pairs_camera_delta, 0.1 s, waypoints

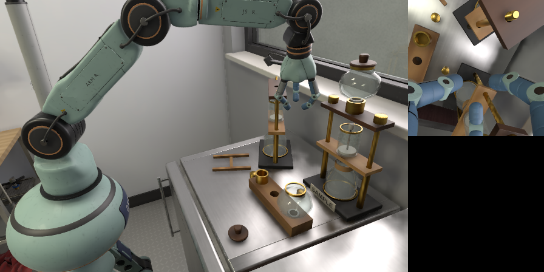R 267 -96 757, 18 74 64, 94 -32 10, 35, tips 0 -26 146, 22 13 146, -22 12 145. Base. Camera 589, -11 -87 -48

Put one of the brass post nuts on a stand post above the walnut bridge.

position x=+4 y=+49 z=-7 rotation rx=-3.5 ry=-0.4 rz=+0.4 grip=-4 thumb thumb_x=+0 thumb_y=+1 thumb_z=+0 index index_x=-1 index_y=-1 index_z=+0 middle middle_x=+1 middle_y=+0 middle_z=-1 | base forward=+0 left=+0 turn_left=+0.0
